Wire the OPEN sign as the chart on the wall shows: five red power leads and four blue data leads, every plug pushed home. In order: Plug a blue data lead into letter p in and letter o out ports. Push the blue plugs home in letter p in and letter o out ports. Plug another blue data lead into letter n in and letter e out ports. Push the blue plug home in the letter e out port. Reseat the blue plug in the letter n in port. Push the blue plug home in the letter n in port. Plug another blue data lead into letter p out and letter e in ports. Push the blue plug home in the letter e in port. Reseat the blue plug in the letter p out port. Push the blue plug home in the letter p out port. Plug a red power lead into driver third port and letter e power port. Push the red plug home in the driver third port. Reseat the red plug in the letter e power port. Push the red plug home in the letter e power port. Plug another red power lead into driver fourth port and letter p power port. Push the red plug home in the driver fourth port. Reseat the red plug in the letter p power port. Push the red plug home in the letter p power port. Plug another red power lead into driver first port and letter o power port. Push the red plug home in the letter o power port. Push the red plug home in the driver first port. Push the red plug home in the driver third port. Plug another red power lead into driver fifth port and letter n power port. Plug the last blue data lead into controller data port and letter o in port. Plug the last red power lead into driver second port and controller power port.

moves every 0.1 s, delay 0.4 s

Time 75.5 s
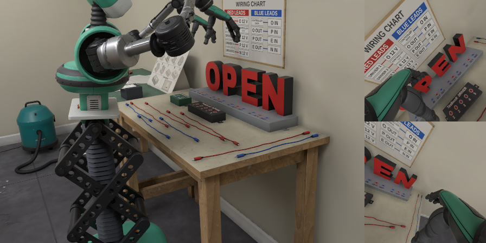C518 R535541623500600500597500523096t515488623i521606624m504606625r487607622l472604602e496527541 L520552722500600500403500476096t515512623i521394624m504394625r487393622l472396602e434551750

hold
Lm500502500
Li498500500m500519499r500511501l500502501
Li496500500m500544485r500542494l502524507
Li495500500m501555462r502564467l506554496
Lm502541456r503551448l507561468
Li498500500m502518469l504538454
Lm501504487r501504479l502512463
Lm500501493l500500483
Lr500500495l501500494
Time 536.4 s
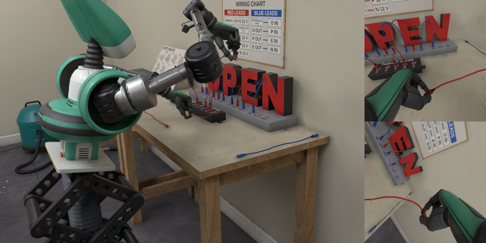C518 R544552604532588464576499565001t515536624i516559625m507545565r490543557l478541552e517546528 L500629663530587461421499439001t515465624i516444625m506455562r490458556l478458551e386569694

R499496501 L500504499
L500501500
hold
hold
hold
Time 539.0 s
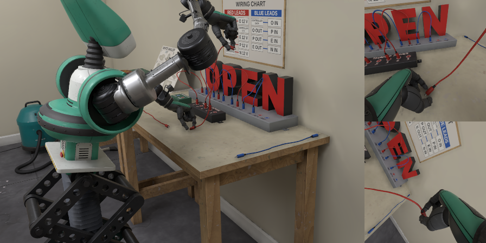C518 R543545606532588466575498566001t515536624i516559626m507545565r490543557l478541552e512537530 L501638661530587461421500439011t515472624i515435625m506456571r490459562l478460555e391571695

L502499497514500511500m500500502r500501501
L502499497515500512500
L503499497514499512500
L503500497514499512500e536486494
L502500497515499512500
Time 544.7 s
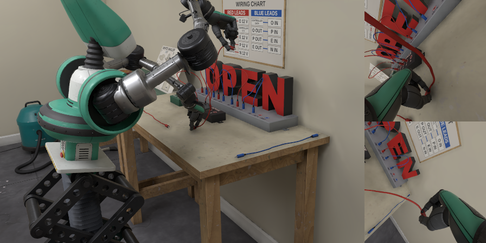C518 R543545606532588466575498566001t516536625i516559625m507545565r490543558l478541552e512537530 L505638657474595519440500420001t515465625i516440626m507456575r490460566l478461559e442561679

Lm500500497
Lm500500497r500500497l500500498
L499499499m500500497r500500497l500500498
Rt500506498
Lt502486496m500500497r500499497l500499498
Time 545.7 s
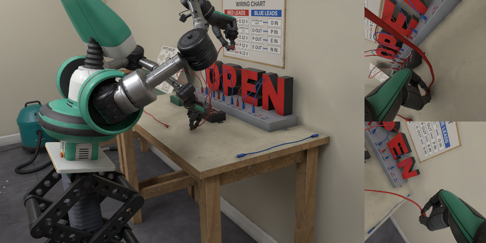C518 R543545606532588466575498566001t515536625i516559625m507545565r490543558l478541552e512537530 L505638657474595519440500420000t515464624i516442625m507456566r490460558l479460553e441561679

hold
R500500500 L500499500r499498499l500499500
R502503501502502501500 L499495501500499499500
R505507503505504502500 L498490501499497498500
R508512506509507504500 L498483503498495496500e492491504
R510516508512509505500 L497478505498494494500e488489506
R511518509513510505500 L497476505497494493500e487490506
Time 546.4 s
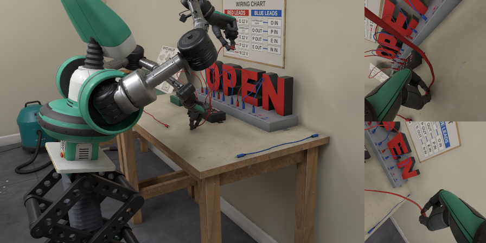C518 R543545606532588466576498565001t515536625i516559625m507545565r490543558l478541552e512537530 L505638657474595519440500420000t515464624i516442625m507455563r490457556l478458551e441561679

R512518509514511505500 L497476506497493493500
R512518510514511505500 L497476507497492492500
R512518510513510505500 L497476508496491491500
R511518510513509505500 L497476509496490491500
R511519510514510505500 L497477511496490490500
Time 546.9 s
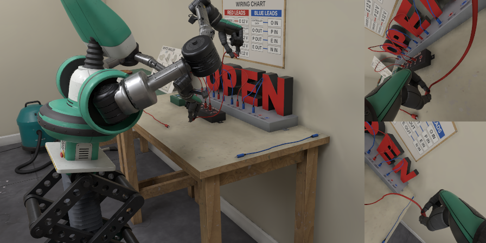C518 R548553611520596480585493552001t515536625i516559625m507545565r490543558l478541552e515542530 L504627659482598513449502414000t515464624i516442625m507455563r490457556l478458551e436557681

R512519510514510505500 L497478511496490489500
R512519511514510504500e504513497 L498479511496489489500
R511519511513510504500e503511497 L499480512496488488500
R511519511513509504500 L499481512497488488500
R511519512513508504500 L500483512497488488500
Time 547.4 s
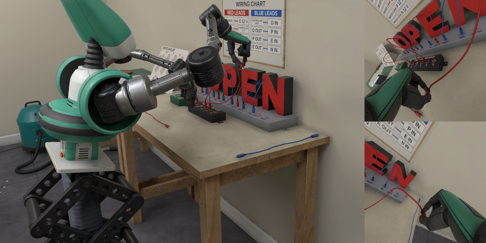C518 R554564617508600503594491532001t515536624i516559625m507545565r490543558l478541552e518550529 L503615664499600504465503406000t515464624i516442625m507455563r490457556l478458551e427554686

R512519513513508503500 L501485512497488487500e486498504
R512520515513508502500 L502486513498488487500
R512520516513508502500 L503488513499489487500
R512520517513507502500 L504491512499488487500
R512521519513507501500 L506494512500488488500
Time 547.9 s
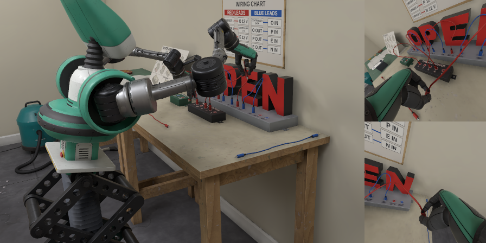C518 R560574625503596526599493514001t515536624i516559625m507545565r490543558l478541552e520557529 L504605670521598499487502401000t515464624i516442625m507455563r490457556l478458551e418554689

R513523521513507500500t500507498i501492497m500500499r500500499 L508497513501488488500
R514525522513507500500t500509497i501491496 L510501513502488487500
R513528524514506499500t501510497i502490496m500500498r500500498l500501499e499517512 L512506513503488487500
R513530526514506498500t501512496i502489496 L514511514504488488500
R512534528515507497500t501513496i502488496 L516517514505488488500e518508496
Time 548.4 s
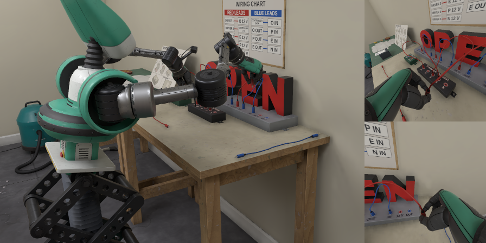C518 R568585635505588548600495498001t515536624i516559625m507545565r490543558l478541552e521566531 L507599677544590504510500400000t515464624i516442625m507455563r490457556l478458551e414554691

R510536528515507497500t502514495i502487495m500500499r500501499 L516522513505489489500e520509495
R507531523512505497500 L514521510504491491500e517510496
R504522516509504497500 L510516507503494494500e514509496
R502513509506503498500t501513496 L506510504502497496500e507505498
R501506504t501511496i501489496 L502505502501498498500
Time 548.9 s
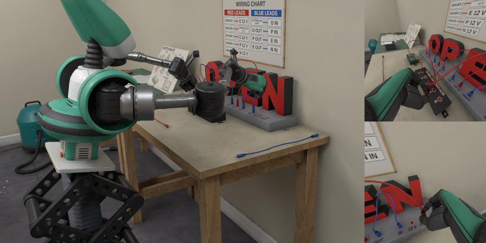C518 R575601650514572568599495485000t515536624i516558625m507545563r490543556l478542551e520577539 L516605685561576522532501405000t515464624i516442625m507455563r490457556l478458551e420558690

R500503501501501499500t501507498i501493498 L500502500500499499500
Rt501506499i501495499m500500501r500499500l501500500
Rr500499501l501500501
Rm500500502
Rr500500501
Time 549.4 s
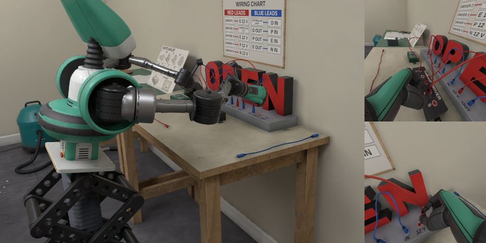C518 R578610657520563575598495479000t515536624i516558625m507545563r490543556l478542551e517584545 L520611689565570530541502409000t515464624i516442625m507455563r490457556l478458551e426562688

hold
hold
hold
hold
hold
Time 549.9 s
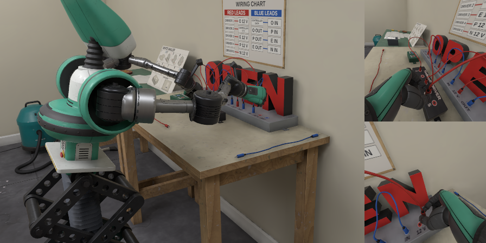C518 R578610657520563575597494478001t515536625i516559625m507545565r490543557l478542552e517585545 L520611689565570530540502409000t515464624i516442625m507455563r490457556l478458551e426562688

hold
hold
R500501501500500501500 L502500500
R503505508498500503500 L509505503499498500500
R505511516496500504500 L517512506498496500500
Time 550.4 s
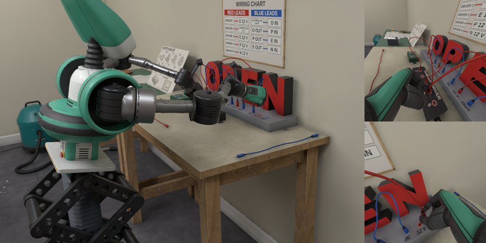C518 R578610657520563575597494478001t515536625i516559625m507545565r490543557l478542552e517585545 L520611689565570530540502409000t515464624i516442625m507455563r490457556l478458551e426562688

R506518520494500505500t501506498i501493498 L521521508497495500500
R505523520494500505500t501508497i501491497 L521525508497495500500
R502520513496500504500t501509497i501490497m500500499r500500499 L514522504498497500500
R500515505t501511496i501489496l500500499 L506516501e506514497
R500508500t501509497i501490497m500500498 L501508500e501511500
R500504500t501505498i501494498m500500499 L499504500
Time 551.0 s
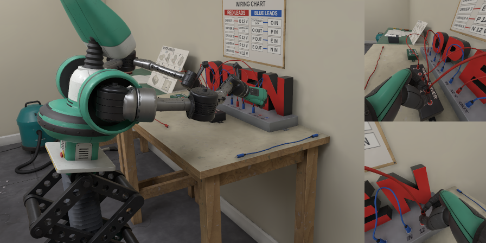C518 R580615663516568572598499479001t515536625i516559625m507545565r490543557l478542552e513584555 L526616691563571531545499411000t515464624i516442625m507455563r490457556l478458551e433565685

Rm500500501
Rr500500501l501500501
Rt501507498
L500500499500499500500
hold
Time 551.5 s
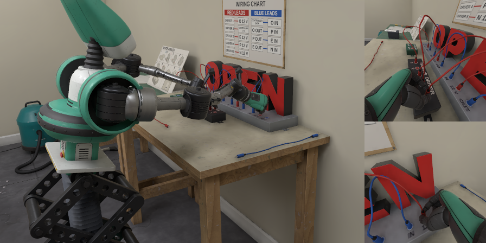C518 R581623666514571569598501479001t515536624i516558625m507545563r490543557l478542551e509586563 L530624692562571532547498412000t515464624i516442625m507455563r490457556l478458551e437571683

hold
hold
hold
hold
hold
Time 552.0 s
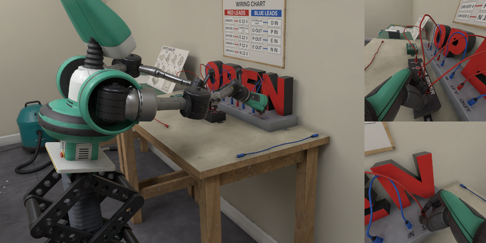C518 R581623666514571569598501479001t516536624i516558625m507545564r490543558l479542552e509586563 L530625692562571532548498412000t515464624i516442625m507455563r490457556l478458551e437571683

hold
hold
R500501500500500498500 L499500500500500499500
R500502500500500496500 L498502500501501498500e497507502
R500503500 L499504499e497510502
R500504500500501499500 L499504500e500509500
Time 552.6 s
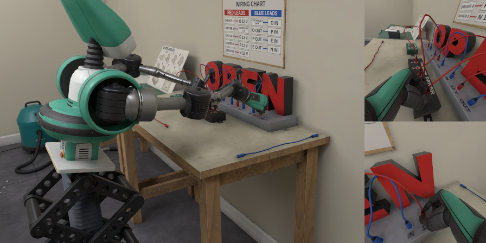C518 R581623666514571569598501479001t516536624i516558625m507545564r490543558l479542552e509586563 L530625692562571532548498412000t515464624i516442625m507455563r490457556l478458551e437571683

R500505499 L500504500e499508500
R500504500 L500504500e499508500
R500503500 L500504500
Rt500508498i501492498
Rt500510497i501491497m500500499r499500499l500500499
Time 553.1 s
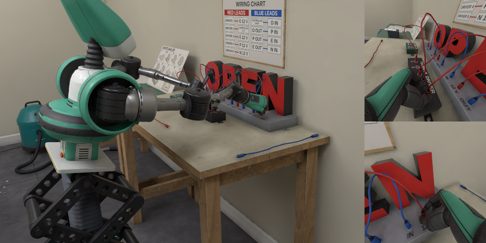C518 R581624666517570569598498478001t516536624i516558625m507545564r490543558l479542552e508587563 L530626692564570532547498412000t516464624i516442625m507455563r490457556l478458551e436574684

Rt499511497i501489496 L500503500
Rt500512496i502488495
Rt500513496i502487495m500500499r500501499
hold
Lt499486495
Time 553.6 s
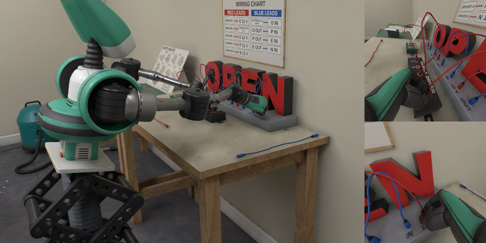C518 R581625666517570569598498478000t517536624i516559625m507545564r490543557l479542552e508587563 L530626692564570532547498412000t517464624i516442625m507455563r490457556l478458551e436576684

hold
R501503501 L501504500
R500505502 L501505500e501508499
R499505501 L501506499e500511499
R500506500 L500507499e500509499
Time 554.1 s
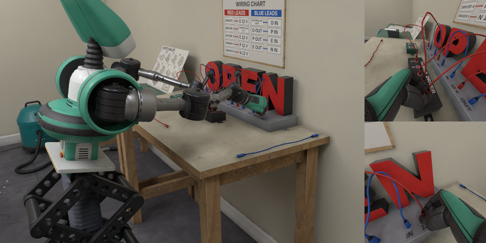C518 R581625666517570569598498478000t516536624i516558625m507545563r490543556l478542551e508587563 L530626692564570532547498412000t517464624i516442625m507455563r490457556l478458551e435576684

R501506499
L500506500
R502505500 L500506501
L501505501
Rt498514495
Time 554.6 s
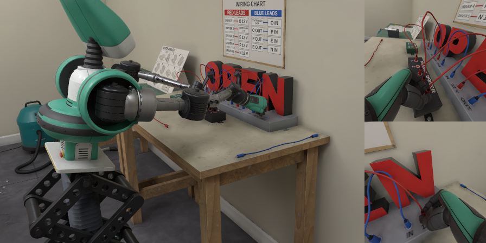C518 R581625666517570570598497478000t516536624i516558625m507545563r490543556l478542551e508587564 L530627692564570533547498412000t517463624i516442625m507455563r490457556l478458551e435579684

Lt498487495
R500505500
hold
hold
R501505501 L502505500
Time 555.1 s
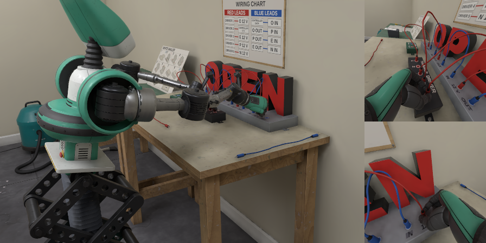C518 R581626666517570570598498478000t517536624i516558625m507545563r490543556l478542551e508587564 L530627692564570533547498412000t517463624i516442625m507455563r490457556l478458551e435579684

Rt500522491i504479491m500500501 L503505499t499479491i504521491r500500501
Rt502531485i506471485 Lt500470485i506530485
Rt502531485i506470484 Lt501469485i506531484
Rm500500499 L501505500
Lr500500499
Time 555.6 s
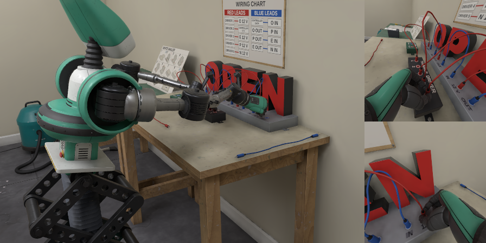C518 R581626666517570570598497478000t516537624i516558625m507545563r490543556l478542551e508587564 L530627692564570533547498412000t517463624i516442625m507455563r490457556l478458551e435579684

hold
hold
hold
R502506500 L501506500
R502507500 L501508500
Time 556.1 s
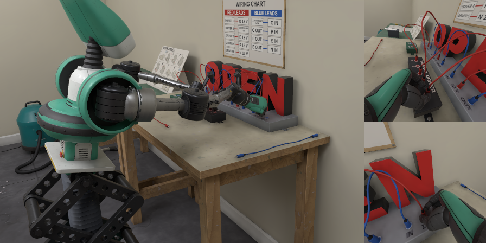C518 R581626666517570570598497478000t516538624i516558625m507545563r490543556l478542551e507587564 L530627692564570533547498412000t516462624i516442625m507455563r490457556l478458551e435579683

R502509500 L501509500
R502511500 L501511500
R502512500 L502512500
R502513500 L502513501e501509499
R502513501 L502513501e500511499
R502513501t499530486 L502512501e500510499
